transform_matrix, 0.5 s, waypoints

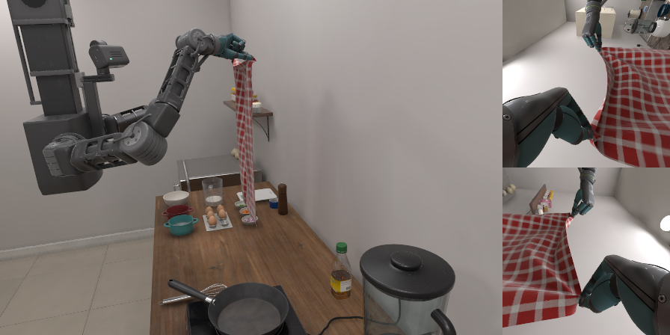R 670 -180 826, 90 -1 -43, 22 87 45, 0, tips 15 39 125, 17 52 126, 6 45 63, -10 44 56. L 669 172 827, 84 0 -54, -26 87 -42, 0, tips 13 -40 125, 17 -50 125, 7 -45 63, -10 -43 55. Base. Camera 394 -1451 827, 19 93 -30, 97 -22 -5
right matrix: -0.365 0.221 0.904 0.670 0.498 0.867 -0.011 -0.180 -0.786 0.447 -0.427 0.826; gripper: 0.000; thumb: 0.015 0.039 0.125; index: 0.017 0.052 0.126; middle: 0.006 0.045 0.063; ring: -0.010 0.044 0.056
left matrix: -0.470 -0.261 0.843 0.669 -0.492 0.871 -0.004 0.172 -0.733 -0.416 -0.538 0.827; gripper: 0.000; thumb: 0.013 -0.040 0.125; index: 0.017 -0.050 0.125; middle: 0.007 -0.045 0.063; ring: -0.010 -0.043 0.055
base: 0.000 0.000 0.000

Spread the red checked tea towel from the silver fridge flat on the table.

right matrix: -0.364 0.221 0.905 0.671 0.498 0.867 -0.011 -0.180 -0.787 0.447 -0.426 0.827; thumb: 0.020 0.076 0.105; index: 0.025 0.014 0.103
left matrix: -0.469 -0.260 0.844 0.670 -0.492 0.870 -0.006 0.173 -0.733 -0.418 -0.537 0.828; thumb: 0.020 -0.077 0.105; index: 0.025 -0.015 0.103
base: 0.001 -0.075 -0.001
